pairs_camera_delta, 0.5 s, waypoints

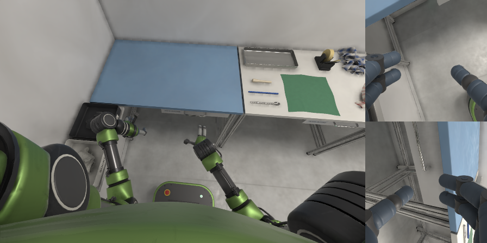R 98 54 885, 8 -54 84, 13 -82 -55, 30, tips 0 -24 146, 12 23 146, -12 23 146. L -238 20 848, 5 -12 99, 82 57 3, 59, tips 0 39 145, 12 -38 147, -12 -38 147. Base. Head 6 63. Camera 1633, 0 -45 -89

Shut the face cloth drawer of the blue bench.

R: position x=+0 y=-1 z=-1 rotation rx=+0.0 ry=+0.1 rz=+0.1 grip=+1 thumb thumb_x=+0 thumb_y=-1 thumb_z=+0 index index_x=+0 index_y=+0 index_z=+0 middle middle_x=+0 middle_y=+0 middle_z=+0 | L: position x=+0 y=+0 z=+0 grip=+1 thumb thumb_x=+0 thumb_y=+1 thumb_z=+0 index index_x=+0 index_y=+0 index_z=+0 middle middle_x=+0 middle_y=-1 middle_z=+0 | head pan=+0.1 tilt=+0.0
